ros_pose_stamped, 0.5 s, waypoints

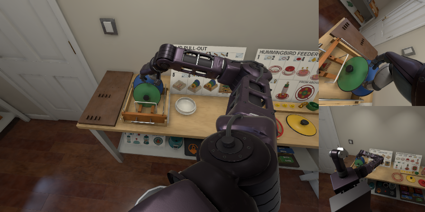R 497 -317 230, 12 -28 -95, 91 42 0, 42, tips 12 12 104, 20 66 105, 5 67 105, -9 34 55, -18 33 50. Base. Head -40 51. Camera 109 -52 630, 48 -40 -78, -64 -77 0
pose: {position: {x: 0.4972, y: -0.3169, z: 0.2299}, orientation: {x: 0.534, y: 0.831, z: -0.084, w: 0.128}}
gripper: {position: 0.0416}
thumb: {thumb_x: 0.0122, thumb_y: 0.0123, thumb_z: 0.1043}
index: {index_x: 0.0197, index_y: 0.0663, index_z: 0.1052}
middle: {middle_x: 0.0051, middle_y: 0.0666, middle_z: 0.1048}
ring: {ring_x: -0.0086, ring_y: 0.0342, ring_z: 0.0552}
little: {little_x: -0.0176, little_y: 0.0329, little_z: 0.0502}
base: {forward: 0.0000, left: 0.0000, turn_left: 0.000}
head: {pan: -0.693, tilt: 0.898}

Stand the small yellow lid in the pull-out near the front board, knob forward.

pose: {position: {x: 0.4878, y: -0.3742, z: 0.2528}, orientation: {x: 0.676, y: 0.731, z: 0.070, w: -0.062}}
gripper: {position: 0.0410}
thumb: {thumb_x: 0.0122, thumb_y: 0.0124, thumb_z: 0.1043}
index: {index_x: 0.0194, index_y: 0.0670, index_z: 0.1057}
middle: {middle_x: 0.0050, middle_y: 0.0668, middle_z: 0.1048}
ring: {ring_x: -0.0087, ring_y: 0.0342, ring_z: 0.0553}
little: {little_x: -0.0180, little_y: 0.0330, little_z: 0.0494}
base: {forward: 0.0001, left: 0.0000, turn_left: 0.000}
head: {pan: -0.692, tilt: 0.899}
